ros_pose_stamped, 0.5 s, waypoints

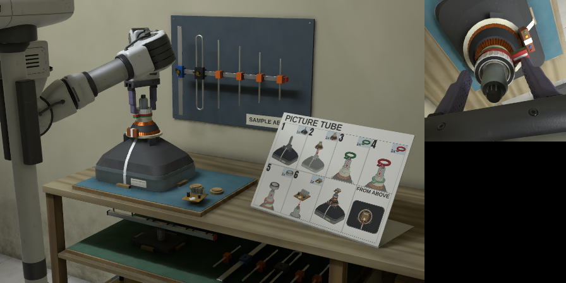R 792 151 253, 0 -1 -100, -99 14 0, 70. Camera -603 -1188 632, 77 59 -25, 60 -80 0
pose: {position: {x: 0.7918, y: 0.1512, z: 0.2535}, orientation: {x: 0.656, y: -0.755, z: 0.005, w: 0.004}}
gripper: {position: 0.0700}

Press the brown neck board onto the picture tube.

pose: {position: {x: 0.7896, y: 0.1411, z: 0.2857}, orientation: {x: 0.656, y: -0.754, z: 0.005, w: 0.004}}
